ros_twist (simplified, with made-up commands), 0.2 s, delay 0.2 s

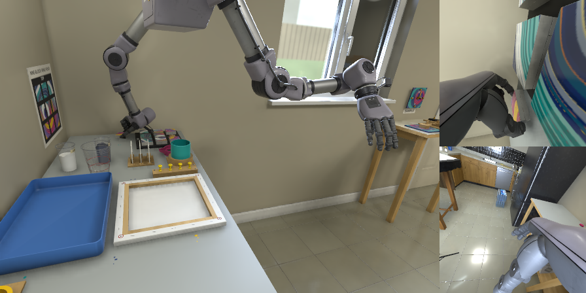R 557 -412 251, 28 -10 -95, -47 -88 -5, 96, tips 15 -12 123, 26 105 124, 5 106 125, -16 106 122, -40 102 103. L -185 509 21, -73 16 -66, -12 -99 -10, 34, tips 15 -12 124, 23 -79 125, 5 -43 72, -11 -40 64, -27 -37 58. Base. Camera -204 -852 474, 39 84 -37, 92 -39 6

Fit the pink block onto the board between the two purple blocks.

right_twist: {linear: {x: 0.000, y: 0.000, z: 0.000}, angular: {x: 0.00, y: 0.00, z: 0.00}}
right_gripper: {position: 0.096}
right_thumb: {thumb_x: 0.000, thumb_y: 0.000, thumb_z: 0.000}
right_index: {index_x: 0.000, index_y: 0.000, index_z: 0.000}
right_middle: {middle_x: 0.000, middle_y: 0.000, middle_z: 0.000}
right_ring: {ring_x: 0.000, ring_y: 0.000, ring_z: 0.000}
right_little: {little_x: 0.000, little_y: 0.000, little_z: 0.000}
left_twist: {linear: {x: 0.071, y: -0.029, z: 0.078}, angular: {x: 0.00, y: 0.00, z: -0.32}}
left_gripper: {position: 0.018}
left_thumb: {thumb_x: 0.000, thumb_y: 0.000, thumb_z: 0.000}
left_index: {index_x: 0.000, index_y: 0.000, index_z: 0.000}
left_middle: {middle_x: 0.000, middle_y: 0.000, middle_z: -0.009}
left_ring: {ring_x: 0.000, ring_y: 0.000, ring_z: -0.007}
left_little: {little_x: 0.000, little_y: 0.000, little_z: -0.006}
cmd_vel: {linear: {x: 0.000, y: 0.000}, angular: {z: 0.00}}
